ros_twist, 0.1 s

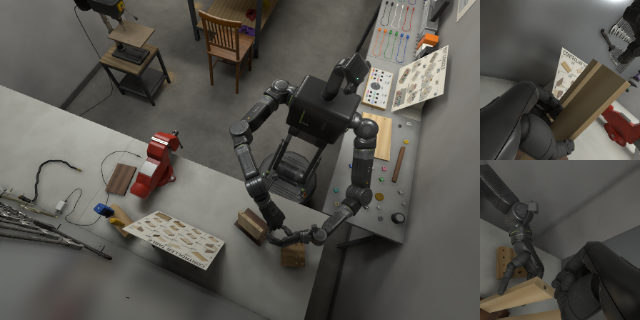R 609 43 317, 23 9 -97, 20 97 14, 0, tips 21 44 80, 17 48 125, 6 44 74, -10 40 66, -23 39 60. L 611 51 179, -13 -97 -23, -98 16 -14, 38, tips 13 -17 124, 20 -71 126, 5 -70 125, -12 -65 121, -27 -81 110. Base. Camera 830 13 1380, -35 -21 -91, -50 87 -1

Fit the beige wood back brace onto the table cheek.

right_twist: {linear: {x: 0.000, y: 0.000, z: 0.000}, angular: {x: 0.00, y: 0.00, z: 0.00}}
right_gripper: {position: 0.000}
right_thumb: {thumb_x: 0.000, thumb_y: 0.000, thumb_z: 0.000}
right_index: {index_x: 0.000, index_y: 0.000, index_z: 0.000}
right_middle: {middle_x: 0.000, middle_y: 0.000, middle_z: 0.000}
right_ring: {ring_x: 0.000, ring_y: 0.000, ring_z: 0.000}
right_little: {little_x: 0.000, little_y: 0.000, little_z: 0.000}
left_twist: {linear: {x: -0.006, y: 0.002, z: 0.000}, angular: {x: 0.00, y: 0.00, z: 0.09}}
left_gripper: {position: 0.023}
left_thumb: {thumb_x: 0.000, thumb_y: 0.000, thumb_z: 0.000}
left_index: {index_x: 0.000, index_y: 0.000, index_z: 0.000}
left_middle: {middle_x: 0.000, middle_y: 0.000, middle_z: 0.000}
left_ring: {ring_x: 0.000, ring_y: 0.000, ring_z: 0.000}
left_little: {little_x: 0.000, little_y: 0.000, little_z: 0.000}
cmd_vel: {linear: {x: 0.000, y: 0.000}, angular: {z: 0.00}}
